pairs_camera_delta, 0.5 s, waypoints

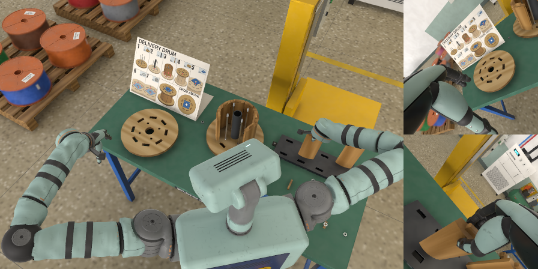R 469 10 1324, 2 58 82, 41 -75 52, 15, tips 13 25 104, 18 52 105, 3 53 105. L -345 51 1122, 1 57 82, -17 81 -56, 81, tips 13 10 103, 18 -89 104, 3 -90 105. Base. Camera 1289, -1 -57 -82

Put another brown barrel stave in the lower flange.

R: position x=-193 y=+14 z=-7 rotation rx=-0.6 ry=-7.1 rz=-9.8 grip=-14 thumb thumb_x=+2 thumb_y=+18 thumb_z=-6 index index_x=-1 index_y=-12 index_z=-5 middle middle_x=+0 middle_y=-7 middle_z=-3 | L: position x=+0 y=+0 z=+0 | base forward=+0 left=+0 turn_left=+0.0
